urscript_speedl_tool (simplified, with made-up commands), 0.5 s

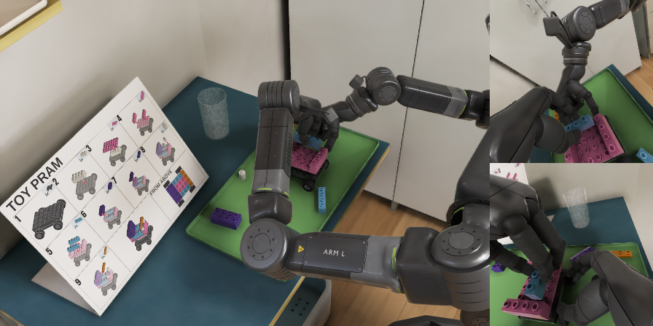R 82 993 1002, -41 64 -65, -79 11 60, 45, tips 15 17 125, 23 77 125, 6 76 125, -10 40 66, -21 39 59. L 70 926 978, 0 100 2, -47 2 -88, 10, tips 15 -34 124, 24 -59 126, 7 -60 125, -10 -43 56, -22 -42 51. Base. Camera 1034, -6 71 70, 100 8 0

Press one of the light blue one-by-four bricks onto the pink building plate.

right: speedl(in_tool([0.000, 0.000, 0.000, 0.00, 0.00, 0.00]), a=5)
right: rq_move(141)
right: set_thumb([0.000, 0.000, 0.000])
right: set_index([0.000, -0.002, 0.002])
right: set_middle([0.000, 0.000, 0.000])
right: set_ring([0.000, 0.000, 0.000])
right: set_little([0.000, 0.000, 0.000])
left: speedl(in_tool([0.003, 0.001, 0.011, 0.01, -0.03, 0.00]), a=5)
left: rq_move(255)
left: set_thumb([0.000, 0.000, 0.000])
left: set_index([0.000, 0.000, 0.000])
left: set_middle([0.000, 0.000, 0.000])
left: set_ring([0.000, 0.000, 0.000])
left: set_little([0.000, 0.000, 0.000])
set_base([0.000, 0.000, 0.000])
